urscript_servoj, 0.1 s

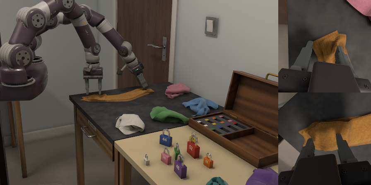R joints -37 30 23 98 0 28 -48, 373 47 859, 1 1 -100, 100 -9 1, 52. L joints -7 45 23 69 -25 17 38, 645 149 863, 47 7 -88, 15 -99 0, 54. Torso joints 674. Base. Camera 314 -1503 1363, 18 93 -31, 98 -18 2
servoj([-0.6452, 0.5205, 0.3978, 1.7187, 0.0056, 0.4908, -0.8420]) # right
rq_move(115) # right
servoj([-0.1169, 0.7897, 0.4008, 1.2016, -0.4449, 0.2988, 0.6669]) # left
rq_move(109) # left
set_torso([0.674])
set_base([0.000, 0.000, 0.0000])

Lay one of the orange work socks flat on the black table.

servoj([-0.6294, 0.4690, 0.3837, 1.7469, 0.0057, 0.5288, -0.8576]) # right
servoj([-0.1142, 0.7653, 0.3428, 1.2444, -0.3039, 0.3763, 0.5279]) # left
